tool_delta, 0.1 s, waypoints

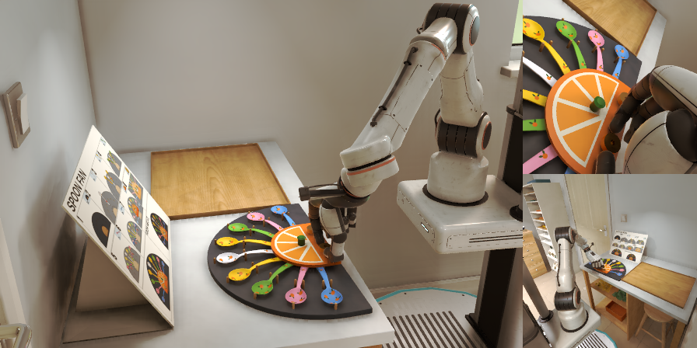R 124 600 977, -1 100 0, -24 0 97, 15, tips 24 41 154, 24 92 156, 9 62 106, -14 57 93, -30 55 85. Base. Camera 627, -1 39 92, 100 2 0

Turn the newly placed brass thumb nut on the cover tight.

R500500499500500501493t500505500i501495500m500500500r500500500l500500500 B500500500
